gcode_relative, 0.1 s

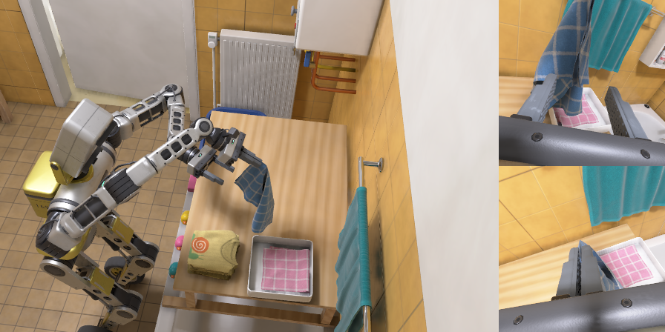R 610 107 1251, 87 -5 -50, -6 -100 -1, 2. L 504 124 1133, 94 -34 -10, -33 -94 9, 60. Base. Camera 720 -892 2484, -8 62 -78, 98 18 4

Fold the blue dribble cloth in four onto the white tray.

T1 G91 G1 X0.0 Y0.0 Z0.0 A0.0 B0.0 C0.0 S0.2
T2 G91 G1 X7.2 Y-1.4 Z-1.7 A-0.7 B0.2 C0.2 S59.6
